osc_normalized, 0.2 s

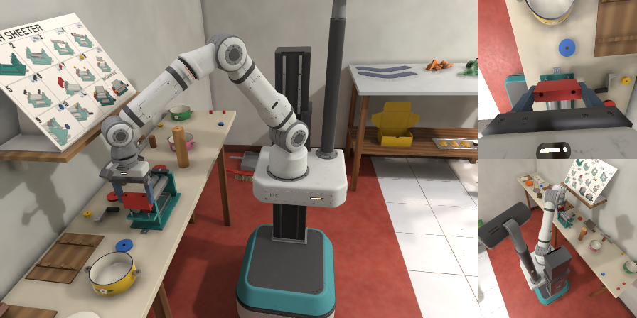R 452 -419 128, 0 0 -100, 3 -100 0, 84. Base. Camera 1151 75 713, -84 -20 -51, -20 98 -6

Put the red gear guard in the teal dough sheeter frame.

[0.000, -0.001, -0.084, 0.000, 0.000, 0.000, -0.32, 0.000, 0.000, 0.000]
